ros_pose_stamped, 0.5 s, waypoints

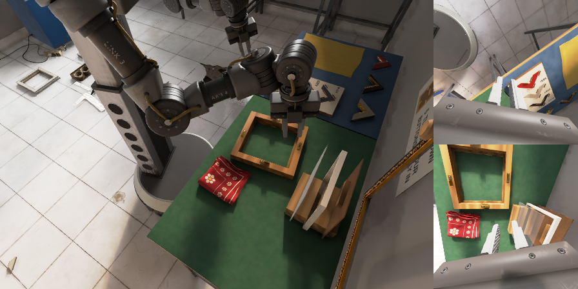R 545 -202 215, 16 -5 -99, 98 12 15, 26. L 337 226 151, 21 11 -97, 87 44 24, 16. Base. Camera 480 -647 741, -19 55 -81, 96 26 -5
right_pose: {position: {x: 0.5454, y: -0.2019, z: 0.2152}, orientation: {x: 0.663, y: 0.744, z: 0.037, w: 0.076}}
right_gripper: {position: 0.0260}
left_pose: {position: {x: 0.3367, y: 0.2264, z: 0.1512}, orientation: {x: 0.520, y: 0.845, z: 0.104, w: 0.062}}
left_gripper: {position: 0.0163}
base: {forward: 0.0000, left: 0.0000, turn_left: 0.000}

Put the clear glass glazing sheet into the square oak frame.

right_pose: {position: {x: 0.6269, y: -0.2635, z: 0.2170}, orientation: {x: 0.805, y: 0.594, z: 0.001, w: -0.002}}
left_pose: {position: {x: 0.3368, y: 0.2265, z: 0.1510}, orientation: {x: 0.520, y: 0.845, z: 0.104, w: 0.062}}
left_gripper: {position: 0.0173}
